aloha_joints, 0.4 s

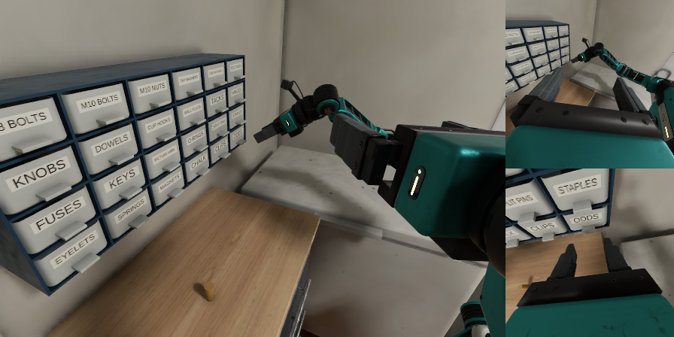R joints 74 35 -44 91 -141 82 35, 655 -231 277, 82 0 -57, 0 -100 0, 52. L joints 63 49 4 121 -71 77 3, 352 178 470, 43 -90 -11, -90 -43 -7, 94. Torso joints 218. Camera 380 435 556, 37 -79 -48, -91 -42 0
[1.101, 0.852, 0.069, 2.119, -1.242, 1.336, 0.052, 1.00, 1.291, 0.616, -0.767, 1.587, -2.466, 1.434, 0.619, 0.55, 0.218]

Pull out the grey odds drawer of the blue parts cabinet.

[1.100, 0.851, 0.068, 2.118, -1.242, 1.336, 0.051, 1.00, 1.283, 0.600, -0.777, 1.544, -2.480, 1.395, 0.609, 0.55, 0.218]
